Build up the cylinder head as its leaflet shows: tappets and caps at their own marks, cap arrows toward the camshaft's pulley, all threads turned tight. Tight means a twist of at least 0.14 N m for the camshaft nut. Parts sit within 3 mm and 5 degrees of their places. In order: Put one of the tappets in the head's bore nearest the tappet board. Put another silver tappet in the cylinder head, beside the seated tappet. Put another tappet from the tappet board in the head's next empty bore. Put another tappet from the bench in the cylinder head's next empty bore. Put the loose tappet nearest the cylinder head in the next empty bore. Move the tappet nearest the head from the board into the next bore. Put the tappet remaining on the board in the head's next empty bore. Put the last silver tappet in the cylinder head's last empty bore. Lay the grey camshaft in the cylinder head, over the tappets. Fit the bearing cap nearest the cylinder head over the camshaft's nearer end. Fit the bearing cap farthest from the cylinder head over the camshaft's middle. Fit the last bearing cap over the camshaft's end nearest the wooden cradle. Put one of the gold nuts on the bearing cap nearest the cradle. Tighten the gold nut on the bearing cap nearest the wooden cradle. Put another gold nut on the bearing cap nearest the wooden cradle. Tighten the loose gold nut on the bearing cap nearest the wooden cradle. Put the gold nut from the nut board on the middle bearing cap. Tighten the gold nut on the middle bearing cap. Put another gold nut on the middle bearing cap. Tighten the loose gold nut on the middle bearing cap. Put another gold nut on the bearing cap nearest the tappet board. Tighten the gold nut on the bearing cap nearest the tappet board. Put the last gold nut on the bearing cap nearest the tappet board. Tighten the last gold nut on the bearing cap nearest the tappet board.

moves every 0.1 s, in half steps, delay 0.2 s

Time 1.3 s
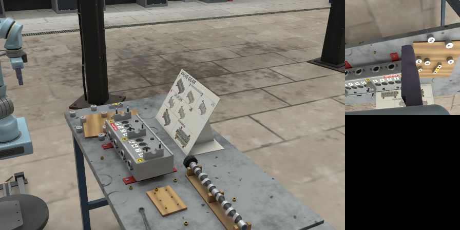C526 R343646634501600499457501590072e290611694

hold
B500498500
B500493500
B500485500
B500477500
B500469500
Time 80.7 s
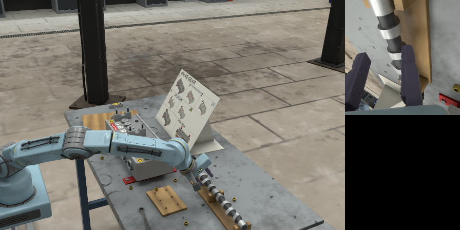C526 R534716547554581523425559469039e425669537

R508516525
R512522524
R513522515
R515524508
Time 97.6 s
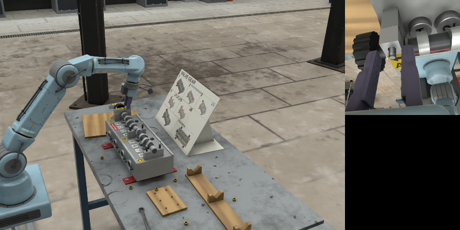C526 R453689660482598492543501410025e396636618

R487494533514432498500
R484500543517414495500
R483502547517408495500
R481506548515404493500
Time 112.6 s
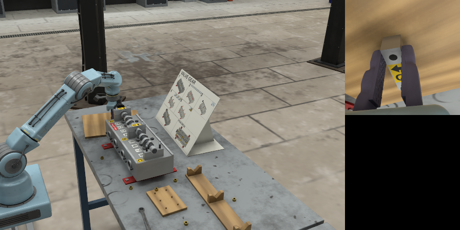C526 R429726709500600500503500600019e404655635

R517426466500520500500e496464466
R526412450500530500500
R531404438500534500500
R530404436500536500500
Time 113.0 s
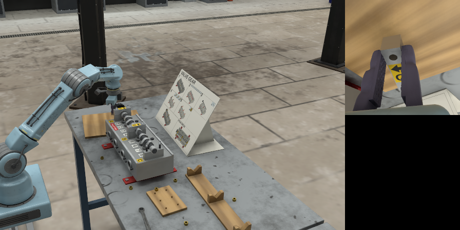C526 R432714704500600500514500599019e402650631

R534404435500538500500
R536406432500540500500
R539418423497546499500
R544432411498552501500
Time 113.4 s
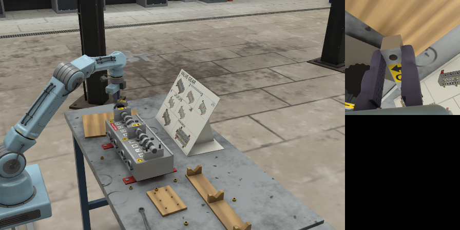C526 R439693690500600501540499591019e399639620

R549458401500556500500e496470440
R553480394500560500500e498474438
R554492391500562500500e495478443
R554496389499564498500e495480449
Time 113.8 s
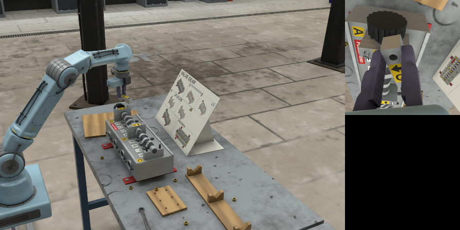C526 R448681670500600500573500568019e396632609

R552500392497564499500e498486453
R554500389498564501500
R554500391500562500500
R554500389500562500500
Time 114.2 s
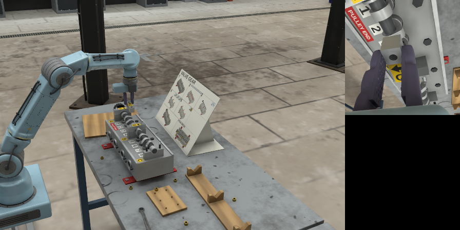C526 R460680646500600500597500526019e395627597

R552498390499562498500
R554500391499564498500
R554500389500564500500
R554500391500562500500
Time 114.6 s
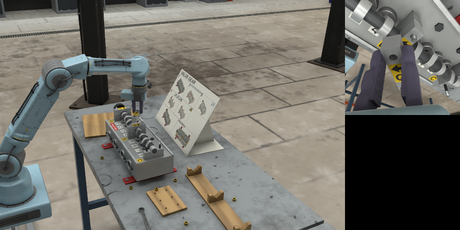C526 R472680622501600500598499478019e397627590

R552500392499562498500e531520465
R552500392499562498500e535524464
R552502392500562500500e541530469
R549504401500558500500e541532471
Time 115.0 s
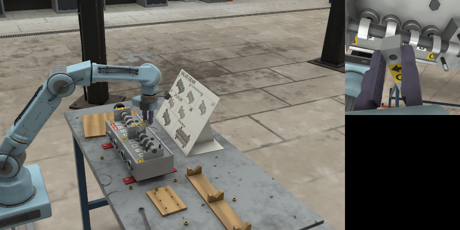C526 R483680598501600500576499435019e402630583

R537512424500544500500
R524520451499528498500
R512516477497514499500
R502504493
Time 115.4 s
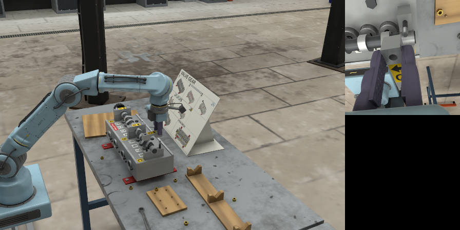C526 R493682578501600500546500411019e411637576

hold
hold
R500510500503498501500
R500522500
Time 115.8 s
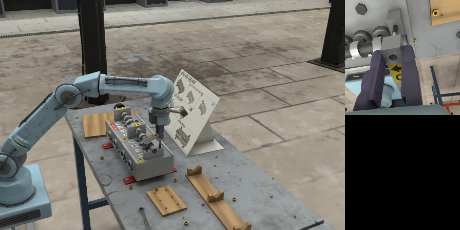C526 R494683577501600499543499410019e412638576

R499530498
R498530501
R498532501
R500532500
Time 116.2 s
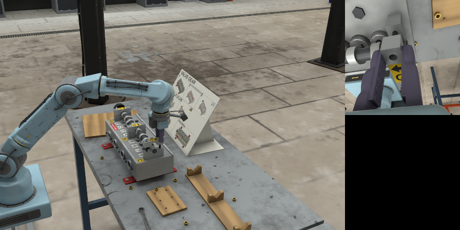C526 R494688577501600500544500410019e412638575

R500520500
hold
hold
R500502500500500500510
